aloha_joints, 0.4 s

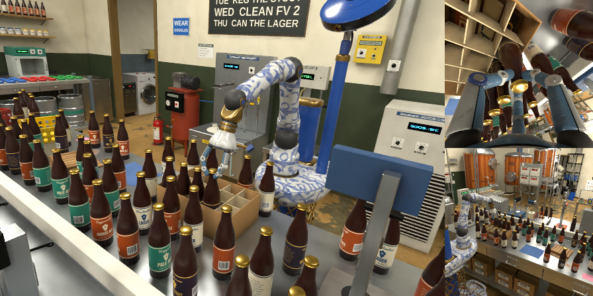R joints -18 16 -25 98 7 49 -10, 570 -27 229, 30 -4 -95, 95 3 30, 20, tips 0 -18 144, 11 8 145, -21 10 146. Torso joints 585. Base. Camera 1250 480 632, -77 -54 -34, -59 80 5
[-0.317, 0.281, -0.430, 1.713, 0.131, 0.862, -0.174, 0.14, 0.000, -0.018, 0.144, 0.011, 0.008, 0.145, -0.021, 0.010, 0.146, 0.585, 0.000, 0.000, 0.000]

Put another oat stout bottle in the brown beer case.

[-0.360, 0.293, -0.482, 1.739, 0.161, 0.831, -0.198, 0.04, 0.000, -0.002, 0.136, -0.023, 0.002, 0.121, 0.020, -0.008, 0.113, 0.585, 0.000, 0.000, 0.000]
